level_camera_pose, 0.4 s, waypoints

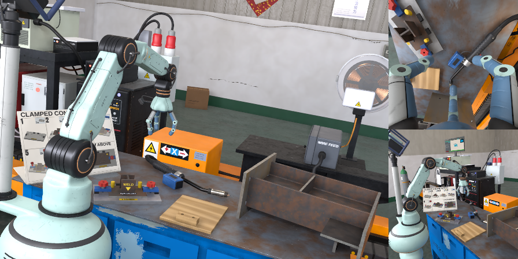R -90 479 1687, 1 100 0, 66 0 75, 84, tips 0 -50 147, 43 25 146, -43 25 147. Base. Camera 1624, 3 26 96, 99 -13 0
R478620672501600500566500575084t500500500i500500500m500500500 B500500500

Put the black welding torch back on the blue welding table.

done
